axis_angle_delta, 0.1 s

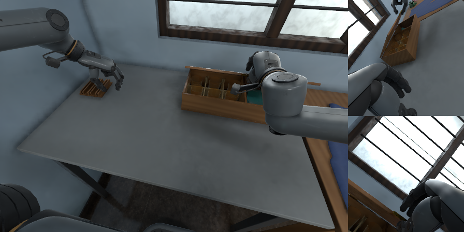R 619 -146 214, 63 -1 -77, 77 -3 63, 18, tips 17 29 123, 25 64 125, 6 64 125, -13 41 67. L 525 336 154, -1 0 -100, -52 86 1, 31, tips 17 -23 123, 26 -70 125, 6 -70 125, -13 -41 67. Base. Head 12 49. Camera 127 16 509, 65 13 -75, 20 -98 0

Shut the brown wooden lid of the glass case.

right position: -0.7 0.0 -1.3; rotation: -0.11 -0.99 -0.01 0.7; gripper: 1.6; thumb: 0.0 0.2 0.0; index: 0.0 0.0 0.0; middle: 0.0 0.0 0.0; ring: 0.0 0.0 -0.1
left position: 0.0 0.0 0.0; gripper: 3.1; thumb: 0.0 0.0 0.0; index: 0.0 0.0 0.0; middle: 0.0 0.0 0.0; ring: 0.0 0.0 0.0
base: 0.0 0.0 0.0
head: 0.0 -0.1
